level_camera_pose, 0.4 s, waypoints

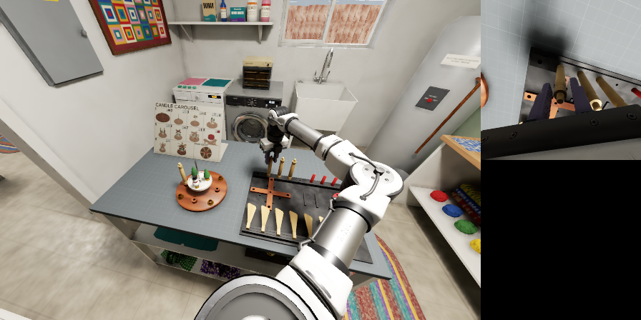R 143 497 561, 0 100 0, 95 0 31, 31. Base. Camera 1441, 0 66 75, 100 0 0
R536624390500600500595500531031 B500500500

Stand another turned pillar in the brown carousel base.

R536624390500600500595500531003
